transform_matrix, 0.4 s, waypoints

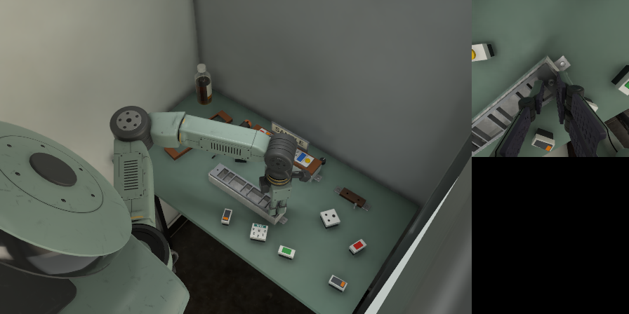R 639 -33 60, 1 0 -100, -62 -79 -1, 17. Base. Camera 94 -374 1130, 45 40 -80, 65 -76 -1
matrix: 0.787 -0.617 0.005 0.639 -0.617 -0.787 0.002 -0.033 0.003 -0.005 -1.000 0.060; gripper: 0.017
base: 0.000 0.000 0.000

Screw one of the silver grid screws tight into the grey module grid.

matrix: 0.965 0.262 0.001 0.637 0.262 -0.965 0.002 -0.039 0.001 -0.002 -1.000 0.060
